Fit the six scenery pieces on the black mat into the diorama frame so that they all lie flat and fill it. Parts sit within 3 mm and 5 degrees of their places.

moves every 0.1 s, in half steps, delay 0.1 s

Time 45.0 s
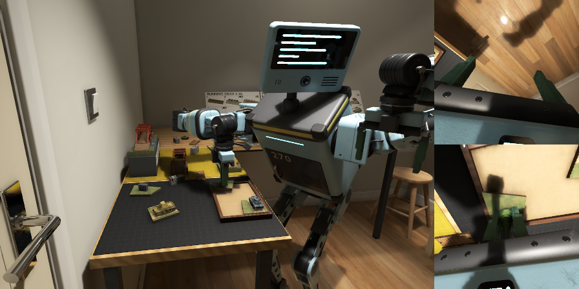C516 R503605472500600500520500402020e460558535 L599556396501600500569500427110e670525412

R498506502
R498506502
hold
hold
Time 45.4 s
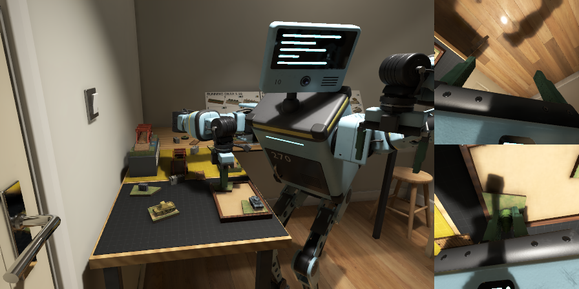C516 R503606472500600500520500402020e460559535 L599556396501600500569500427110e670525412

R500502500500500500515
R500502500500500500512
R500502500
hold
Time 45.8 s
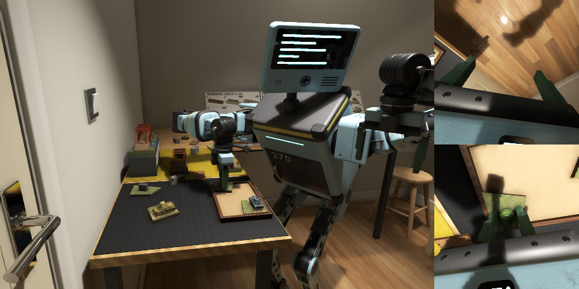C516 R503606472500600500520500402032e460559535 L599556396501600500569500427110e670525412

R500496500
R500478500
R498454500
R498430500e506454499
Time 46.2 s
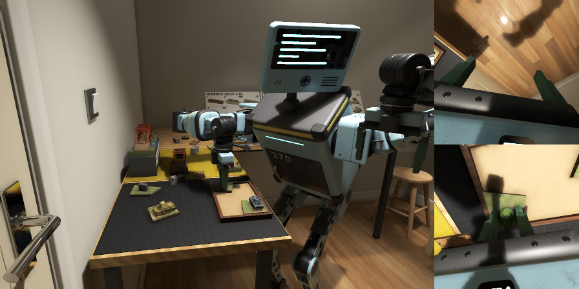C516 R503603472500600500520500402032e460556535 L599556396501600500569500427110e670525412

R490418500500502500505
R452436497500508500500
R409464495502514500500
R383486492500518500500
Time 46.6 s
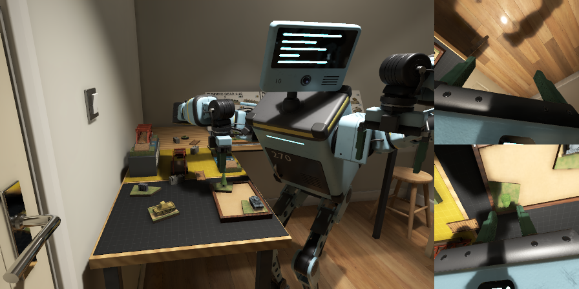C516 R496589472500600500516500401037e460550539 L599556396500600500569500427110e670524412

R375496493500520500500
R375500493500520500500
R375500493500520502500
R375502493500520502500e499494506
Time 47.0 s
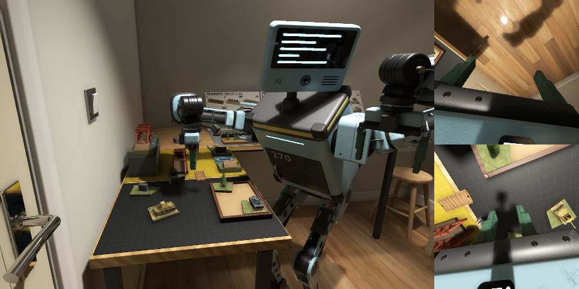C516 R469587470501600500501500400037e458552544 L599556396500600500569500427110e670524412

R375502493500520502500
R374502490500520502500
R379510491500518502500
R404536492500516502500
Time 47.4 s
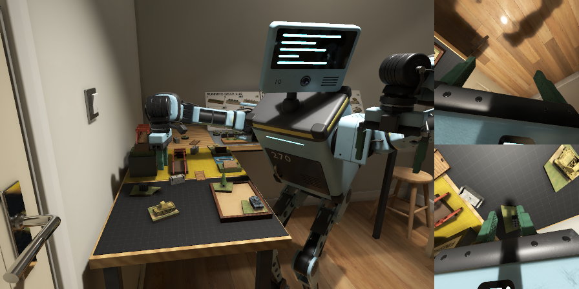C516 R439588469501600500485500401037e459551541 L599556396500600500569500427110e670525412

R436562494500510502500
R468566496502504502500
R490554498
R500530498
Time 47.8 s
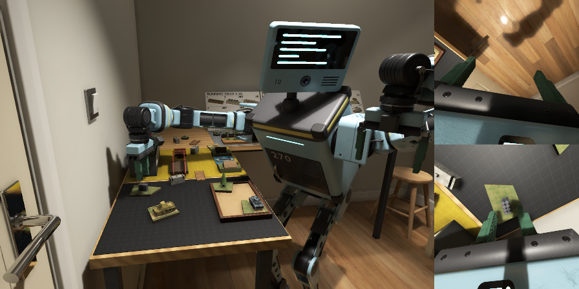C516 R430600469501600501480501402037e459557539 L599556396501600500569500427110e670525412

hold
hold
hold
R498514502498500502500
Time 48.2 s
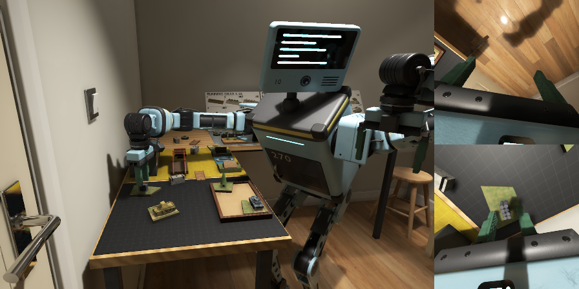C516 R431602468500600501480501402037e459558539 L599556396501600500569500427110e670525412

R497526506
R497532506e496508509
R498528502
R500516500
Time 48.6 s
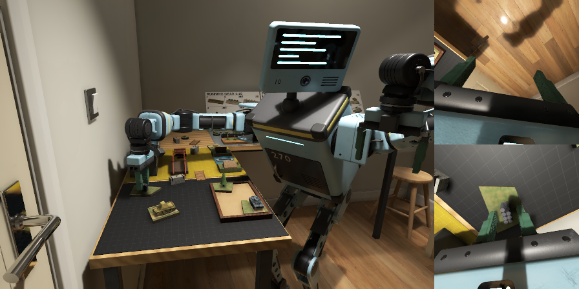C516 R430608469499600500480500402037e458560541 L599556396501600500569500427110e670525412

hold
hold
R500500500500500500470
hold
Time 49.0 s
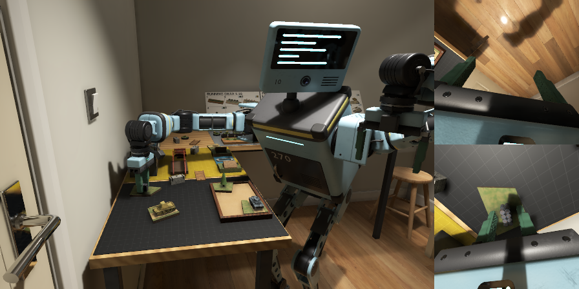C516 R430608469499600500480500402032e458560541 L599556396501600500569500427110e670525412

hold
hold
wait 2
R500478500
R500452500
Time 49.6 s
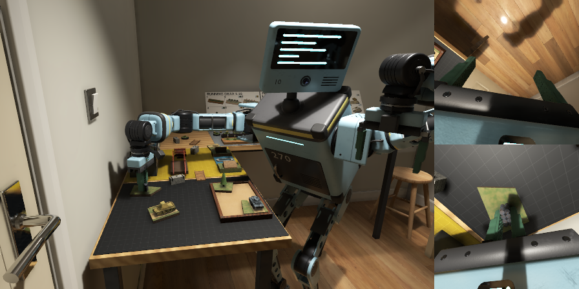C516 R430607469500600500480500402015e458559541 L599556396501600500569500427110e670525412

R502424500500498500500
R510412500500492500500
R538418493500474500500
R566436484500454500500e507466497
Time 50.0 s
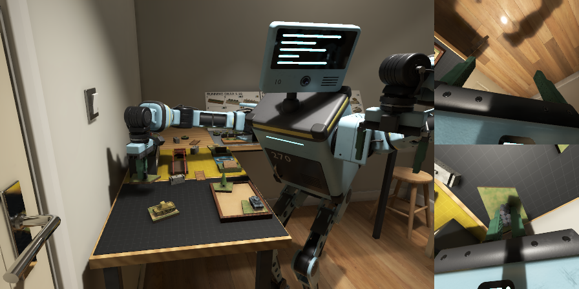C516 R432592469500600499485499401015e459552540 L599556396501600500569500427110e670525412

R587464480500438500500e504478501
R595488481502432500500
R597502482502430500500
R598500478500430500500
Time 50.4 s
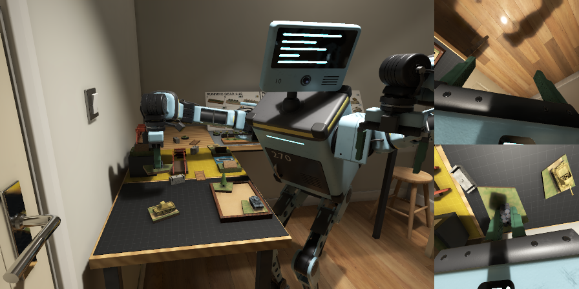C516 R451585465499600500531500405015e460550539 L599556396501600501569500427110e670524412

R597500480500430498500
R597500480500430498500e510496471
R597500480500430500500e511494474
R597500480500430500500e516478468 Le498500500
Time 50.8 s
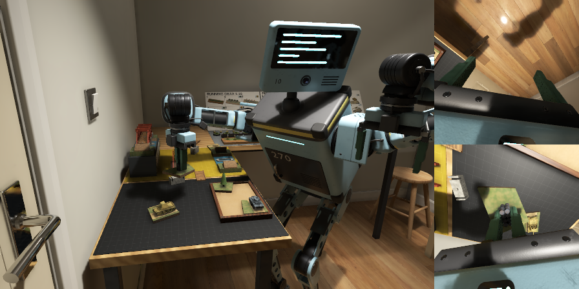C516 R472585460500600500575500434015e462550533 L599556396501600500569500427110e670525412

R598498478500430500500e519480467
R596500479500430500500e523488455
R597508480500430500500e523500452
R593518481500434500500e523506452
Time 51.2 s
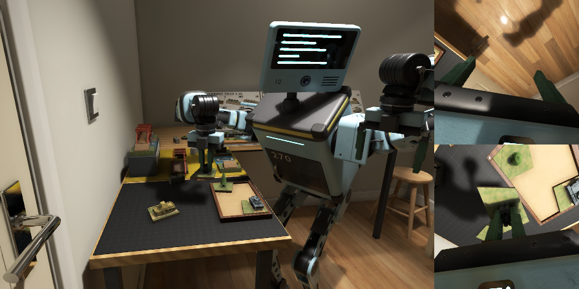C516 R496586455500600500599500489015e467547524 L599556396501600500569500427110e670525412

R568546484500452498500
R538570491500472498500
R517570497500486500500
R504550499
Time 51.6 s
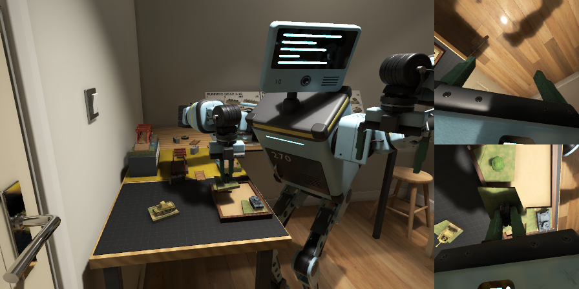C516 R506597452500600500599500514015e468553519 L599556396501600500569500427110e670525412

R500524500
R500506500
hold
hold
R500502500
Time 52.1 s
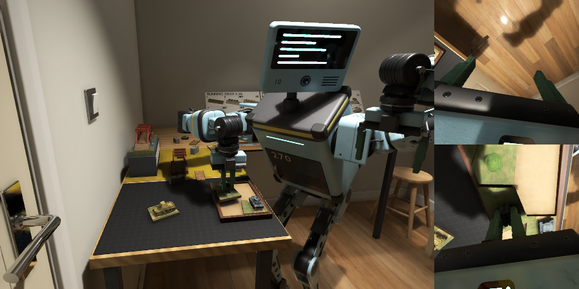C516 R506601452500600500599500515015e468555519 L599556396501600500569500427110e670525412

R500506502
R500508502
R500508500
R500510500
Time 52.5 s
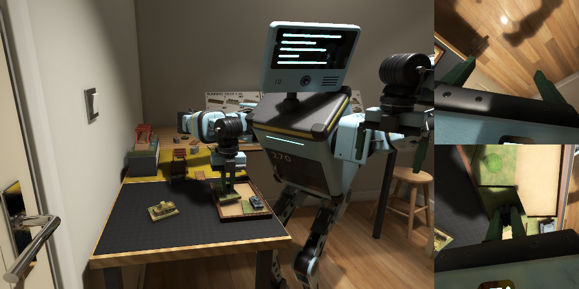C516 R506603452500600500599500515015e468556519 L599556396501600500569500427110e670525412

R500510500
R500510502
R498508502
R498506502
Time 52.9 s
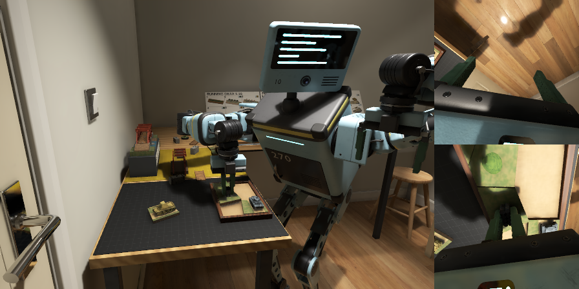C516 R506605453500600500599500515015e468557519 L599556396501600500569500427110e670525412

R500506502
R500506500
hold
hold
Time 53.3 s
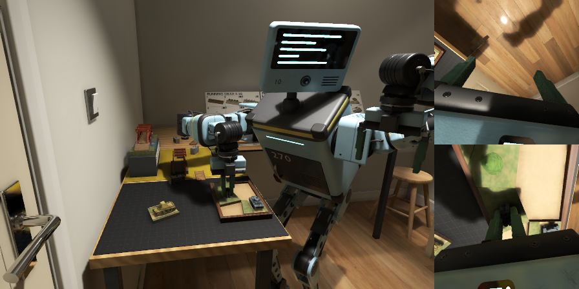C516 R506606453500600500599500515015e468558519 L599556396501600500569500427110e670525412

R500502500498500498514
R500502500498500498512
hold
hold
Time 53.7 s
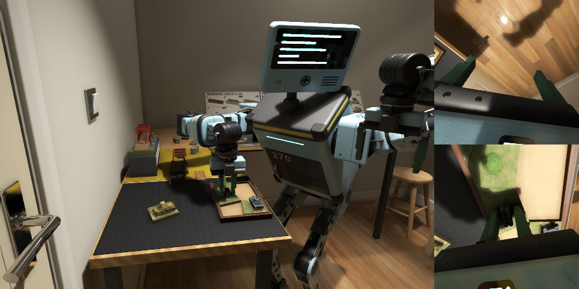C516 R506606453501600500599499515027e467558519 L599556396501600500569500427110e670525412

R500486500
R500462500e505472497
R496438511500502502500
R488420530500508502500
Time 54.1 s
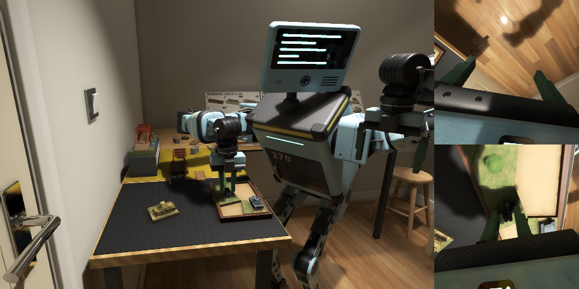C516 R505599454500600500599500514027e467553520 L599556396501600501569500427110e670525412

R474428560500516500500
R460460592500526498500
R450488615500532498500e456496614
R446498622502532500500e460500627
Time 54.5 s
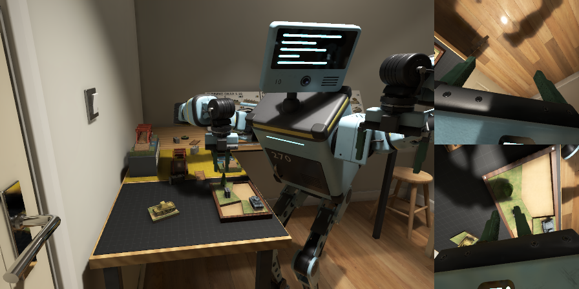C516 R498589472501600499600499497027e460549538 L599556396500600501569500427110e670525412

R446500622502532500500e471506631
R448502622502534500500e482512635
R448502622502534500500e493514643
R448502622502534498500e507516646
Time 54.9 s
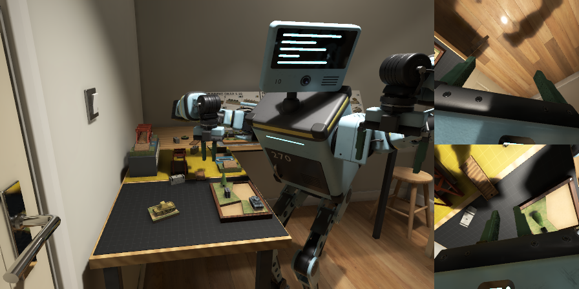C516 R487589498500600499596500472027e457551567 L599556396500600501569500427110e670525412

R446500622500534498500
R446500622502534500500
R444502624502534500500
R443502619502532500500
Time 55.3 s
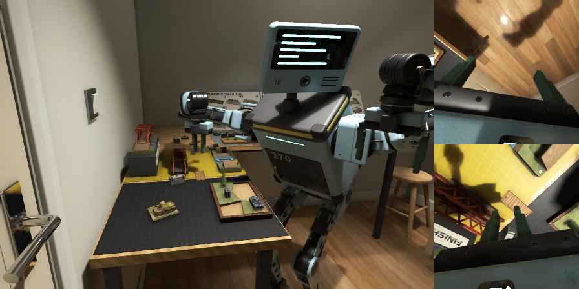C516 R475589525500600499586499449027e464556598 L599556396500600501569500427110e670525412

R437500618502532500500
R435500616502534500500
R434500614500534500500
R430500613500534500500
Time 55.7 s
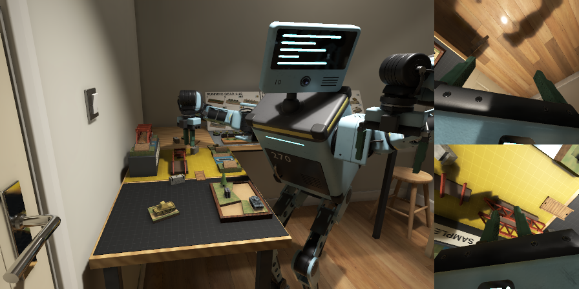C516 R462588550500600499571499429027e479562620 L599556396500600501569500427110e670525412

R424500612502534500500
R423500607502532500500e544514539
R421502607502532502500
R419502607502534502500e530498522
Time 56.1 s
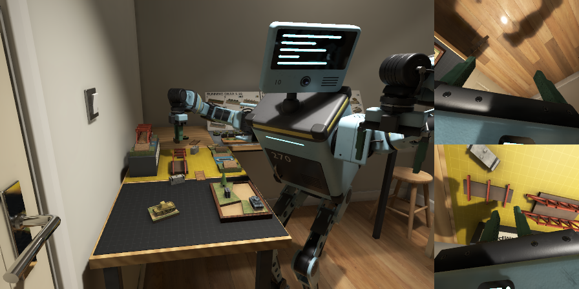C516 R446589574500600499551499414027e490564630 L599556396500600501569500427110e670525412

R417500606502534500500e524476515
R417500604500534500500e511466506
R417502604502532502500e498476498
R415500606502532502500
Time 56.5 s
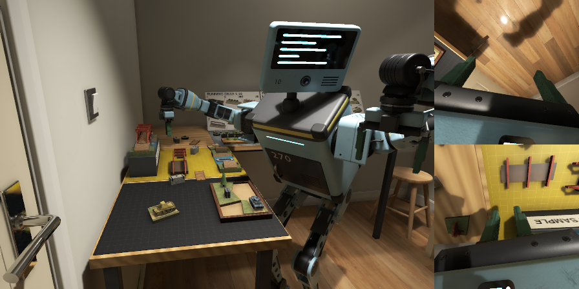C516 R429588598500600499528499404027e493559632 L599556396500600500569500427110e670525412

R417502602502532502500
R418502598502532502500
R425510594502530500500
R431532583502526500500
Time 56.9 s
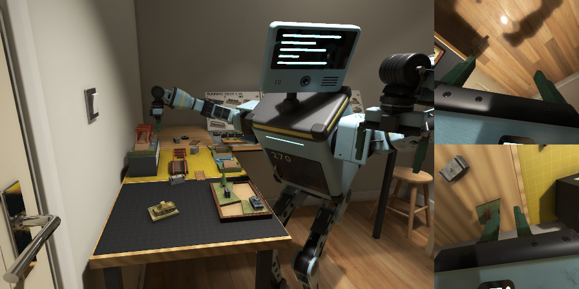C516 R411590622501600499502499400027e485559626 L599556396500600500569500427110e670525412

R445550563502522502500
R469556535
R490548512502504500500
R498526502
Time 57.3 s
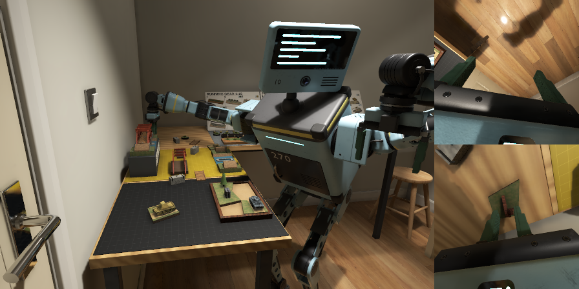C516 R406599629500600499494499400027e481561622 L599556396500600500569500427110e670525412

R498508500
hold
hold
R500518500502500500500
R500536502
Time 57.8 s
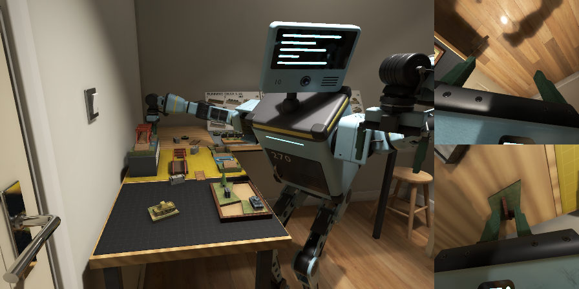C516 R406602629500600500494500400027e481561622 L599556396501600500569500427110e670525412

R500540502
R500534500
R500522500
hold
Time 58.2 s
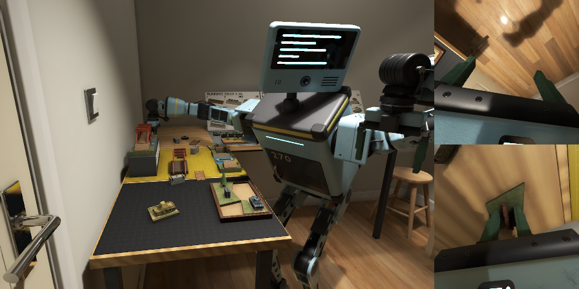C516 R406609629500600500494500400027e482561623 L599556396501600500569500427110e670525412

hold
R500500500500500500473
hold
hold
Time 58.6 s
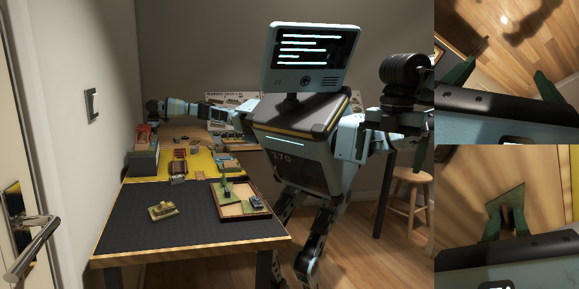C516 R406609629500600500494500400010e482561623 L599556396501600500569500427110e670525412

hold
hold
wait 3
R500476500
R500448500
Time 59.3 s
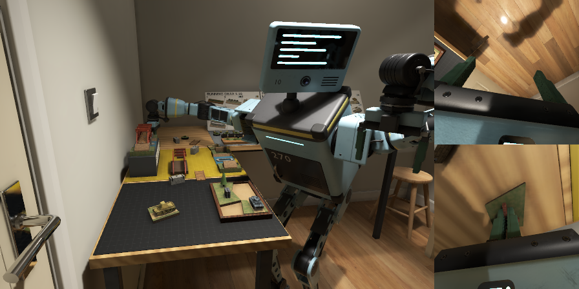C516 R406609629500600501494501400005e482561623 L599556396501600500569500427110e670525412

R500424498
R507412493500498500500
R529416475500490500500
R552430453502480500500e531494530
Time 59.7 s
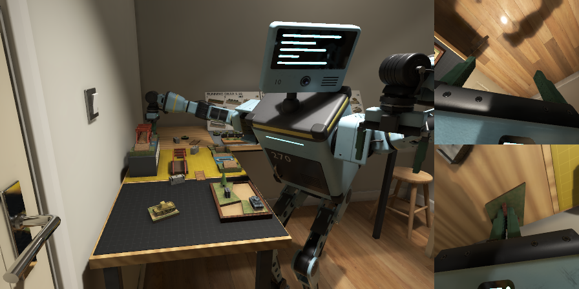C516 R407592628499600500496500400005e481560622 L599556396501600500569500427110e670525412

R571458436502472500500e551496544
R579488426500466500500e562488548
R587502417498464498500e567472545
R592502412497462495500e566458537
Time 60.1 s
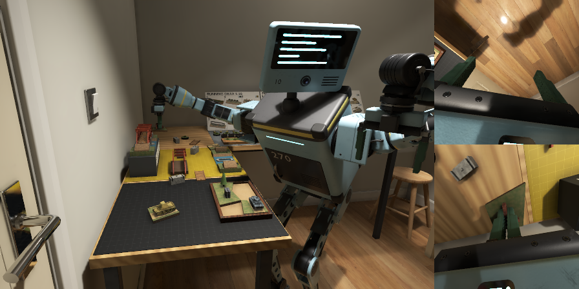C516 R422585613498600502517502402005e494556632 L599556396501600500569500427110e670524412

R594502404498462498500e558444525
R590502399498462498500e542452514
R585500396498460498500
R579500395498460498500
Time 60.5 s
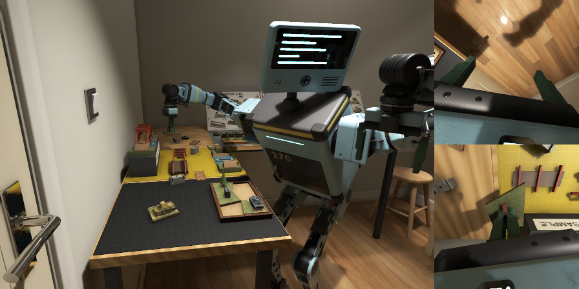C516 R443584590498600501548502412005e503548635 L599556396501600500569500427110e670525412

R575502392498462498500
R574504390498462498500
R572502388498460498500e437530468
R568502387498460498500e416544449
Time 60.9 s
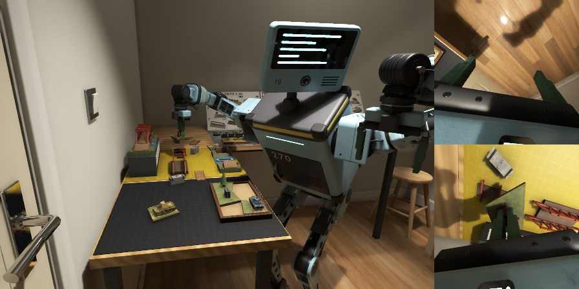C516 R458585566499600500571501430005e494551631 L599556396501600500569500427110e670524412

R566502386498462498500
R567502384500462498500
R564502386500462498500e389564377
R562502386498460498500e409532367
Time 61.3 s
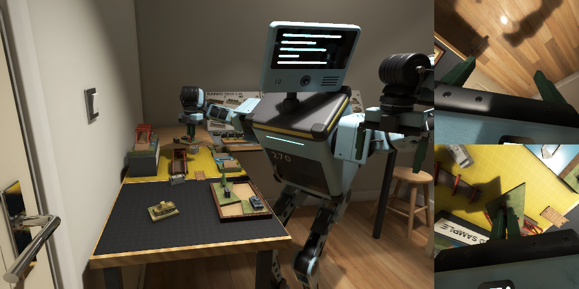C516 R472585541499600500588501452005e471564610 L599556396501600500569500427110e670525412

R564498386500460498500e426504366
R564498386500462500500e442484365
R565500384498462500500e460464370
R564500388498462500500e476446379
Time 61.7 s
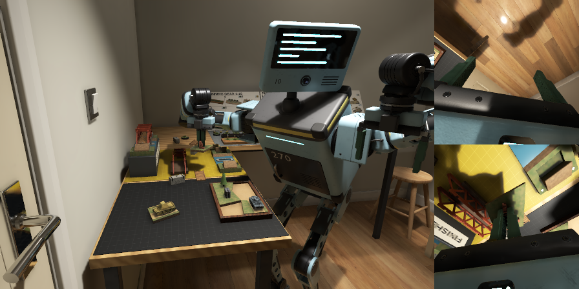C516 R484585519499600500597501477005e458561581 L599556396501600500569500427110e670525412

R564500388498462498500e490430384
R562500386498462498500e502438380
R561500385498462500500e510464372
R562500386498462500500e519482369
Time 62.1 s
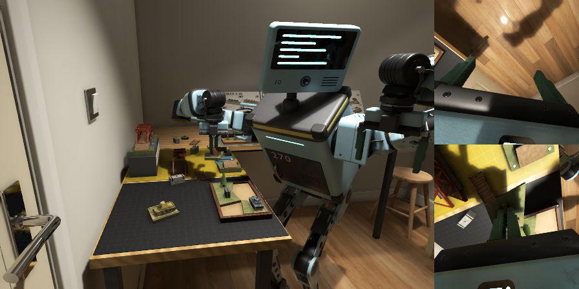C516 R499585492499600500600501509005e457549553 L599556396501600500569500427110e670524412

R562502386498462498500e531492369
R562500386498462498500e540496375
R562500388498462500500e550484387
R559500391498464500500e558472401
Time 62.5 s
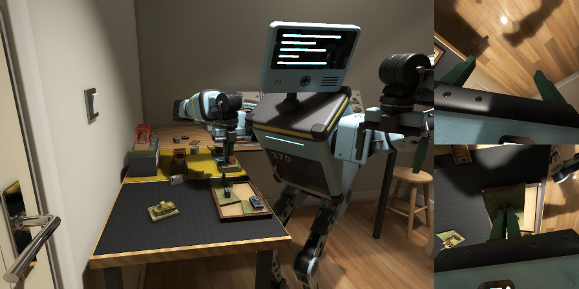C516 R512585467499600501593500537005e466546526 L599556396501600500569500427110e670524412

R548500409498470498500e551478424
R533500435496478497500
R517500463496488499500
hold
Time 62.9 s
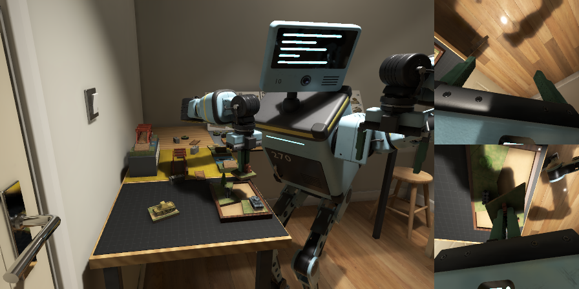C516 R520585453500600500586500551005e475543513 L599556396501600500569500427110e670524412

hold
hold
hold
B500502498
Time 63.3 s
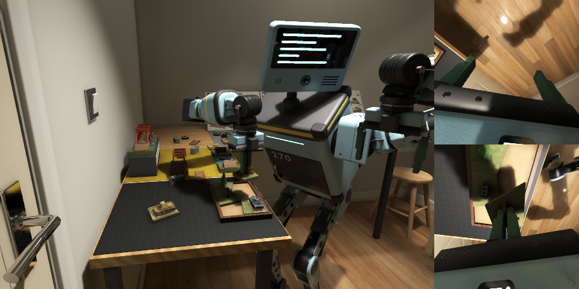C516 R520585452499600499585501552005e474543513 L599556396501600500569500427110e670524412

B502506494
B504511488
B506516483
B508521478
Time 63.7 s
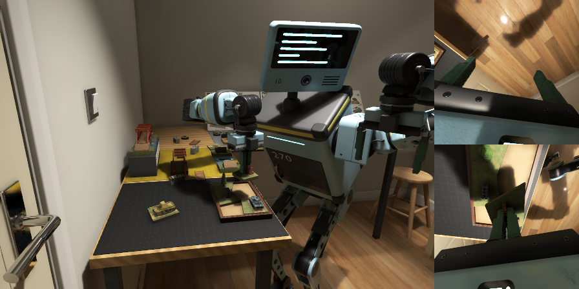C516 R519585451500600499587501549005e476543513 L596556392501600500566500425110e668524405

B510526474
B511529470
B512532467
B513534464
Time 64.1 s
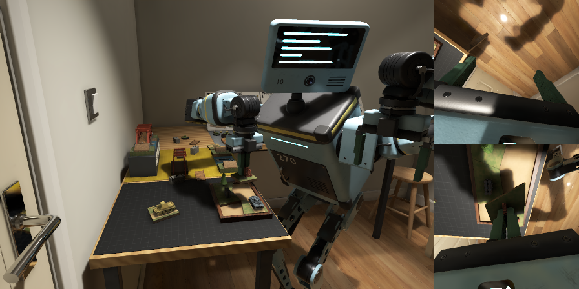C516 R518585447500600499591501542005e479543512 L590556382501600500560500420110e662524387

B514535463
B514536462
B514535463
B514534463
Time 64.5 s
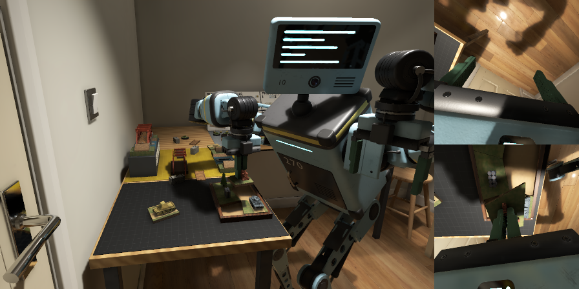C516 R514585441499600499595501532005e484543510 L579556368501600500551500414110e651524366

B513533465
B512531468
B510528471
B509523476
